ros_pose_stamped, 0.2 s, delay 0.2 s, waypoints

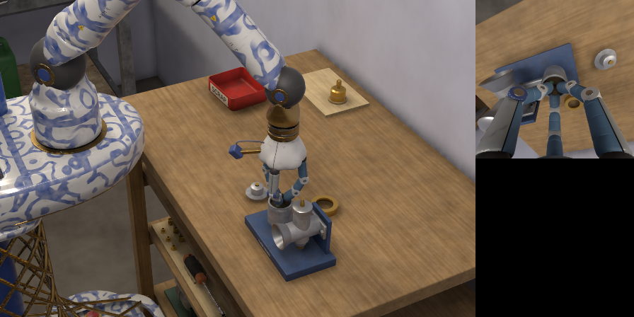R 387 -337 95, 0 0 -100, 77 64 0, 8, tips 0 -11 146, 11 6 146, -10 6 145. Base. Camera -232 -1397 1094, 36 72 -60, 90 -45 0
pose: {position: {x: 0.3868, y: -0.3373, z: 0.0953}, orientation: {x: 0.425, y: 0.905, z: 0.000, w: 0.000}}
gripper: {position: 0.0076}
thumb: {thumb_x: 0.0000, thumb_y: -0.0113, thumb_z: 0.1455}
index: {index_x: 0.0106, index_y: 0.0060, index_z: 0.1458}
middle: {middle_x: -0.0102, middle_y: 0.0058, middle_z: 0.1454}
base: {forward: 0.0000, left: 0.0000, turn_left: 0.000}

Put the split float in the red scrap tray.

pose: {position: {x: 0.3868, y: -0.3373, z: 0.1353}, orientation: {x: 0.422, y: 0.907, z: -0.006, w: 0.002}}
gripper: {position: 0.0000}
thumb: {thumb_x: 0.0000, thumb_y: -0.0025, thumb_z: 0.1406}
index: {index_x: -0.0011, index_y: -0.0010, index_z: 0.1388}
middle: {middle_x: 0.0008, middle_y: -0.0010, middle_z: 0.1384}
base: {forward: 0.0002, left: 0.0003, turn_left: 0.000}
